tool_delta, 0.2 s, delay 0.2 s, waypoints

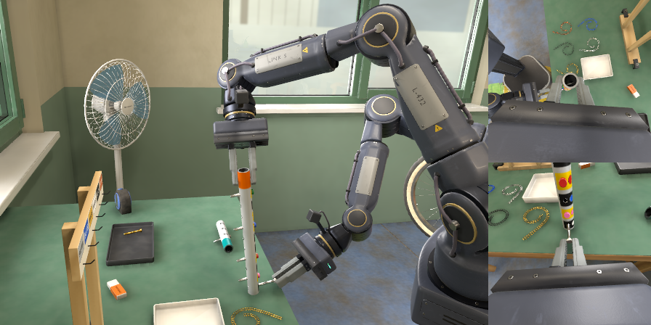R 103 561 802, -80 53 -26, -31 0 95, 10. L 12 304 774, 10 83 -55, -99 11 -1, 25. Camera 582, 1 33 94, 100 -4 0

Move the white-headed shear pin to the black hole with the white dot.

R506498509500501499490 L497500507500499501476
